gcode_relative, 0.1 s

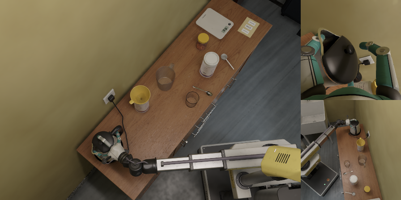R 231 893 226, 68 70 -23, 72 -55 43, 127, tips 0 -77 146, 28 17 146, -91 52 132. Camera -104 641 1721, 34 -2 -94, -10 -99 -2

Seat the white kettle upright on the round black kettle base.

G91 G1 X0.0 Y0.0 Z0.0 A0.0 B0.0 C0.0 S132.5
M100 (thumb) 0.0 -1.7 -0.8
M100 (index) 4.5 1.7 0.1
M100 (middle) -0.7 0.4 -1.0
